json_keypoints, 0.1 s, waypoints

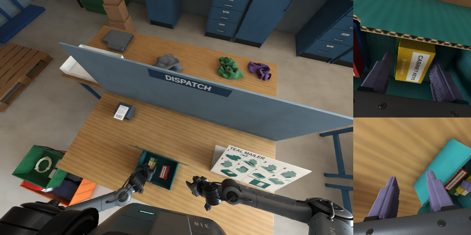R 130 -97 924, 5 33 -94, -60 77 24, 44. L 157 185 839, 34 -5 -94, 14 99 0, 59. Base. Head 10 69. Camera 215 10 1720, 36 6 -93, 18 -98 0
{"right": {"points": [123.9, -136.6, 1036.5, 149.1, -121.1, 915.9, 111.0, -72.0, 931.3]}, "left": {"points": [116.3, 191.2, 951.4, 162.7, 224.3, 838.6, 151.2, 146.2, 838.6]}, "base": [0.0, 0.0, 0.000], "head": [0.176, 1.201]}

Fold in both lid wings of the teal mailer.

{"right": {"points": [123.8, -136.6, 1036.5, 149.0, -121.1, 915.9, 110.9, -71.9, 931.3]}, "left": {"points": [116.8, 191.1, 971.6, 162.8, 224.3, 858.7, 151.1, 146.2, 858.6]}, "base": [0.5, -0.1, 0.000], "head": [0.172, 1.201]}
